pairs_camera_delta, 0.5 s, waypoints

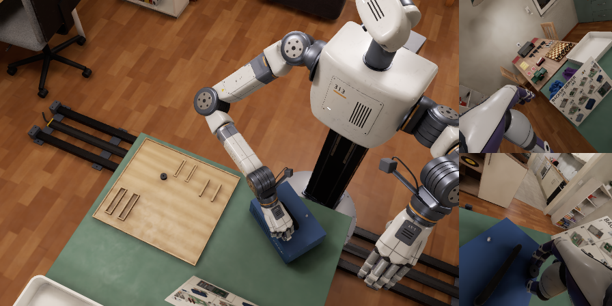R 169 255 1452, 0 55 83, 58 68 -45, 29, tips 15 25 124, 24 69 125, 6 69 125, -10 40 66, -22 39 60. L 314 213 912, -3 51 86, 62 -67 42, 96, tips 15 12 123, 21 -106 124, 4 -106 125, -13 -107 122, -28 -104 102. Base. Camera 1487, 3 -51 -86

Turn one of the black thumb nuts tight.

R: position x=+0 y=+1 z=-1 rotation rx=+0.0 ry=+0.1 rz=+0.0 grip=-9 thumb thumb_x=+0 thumb_y=+3 thumb_z=+0 index index_x=+0 index_y=-9 index_z=+0 middle middle_x=+0 middle_y=-4 middle_z=+0 ring ring_x=+0 ring_y=+0 ring_z=+0 little little_x=+0 little_y=+0 little_z=-1 | L: position x=+0 y=+1 z=+0 | base forward=+0 left=+0 turn_left=+0.0
